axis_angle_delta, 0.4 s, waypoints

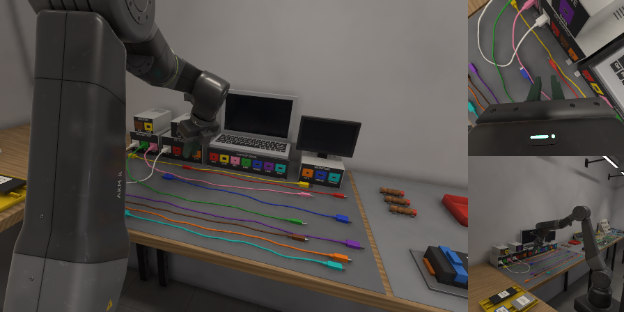R 571 248 82, 10 42 -90, 97 -24 -1, 19. Base. Camera 27 -227 392, 79 46 -40, 53 -85 6

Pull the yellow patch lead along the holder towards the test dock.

position: 1.9 9.4 -2.0; rotation: 0.01 -0.06 -1.00 7.9
base: 0.0 0.0 0.0
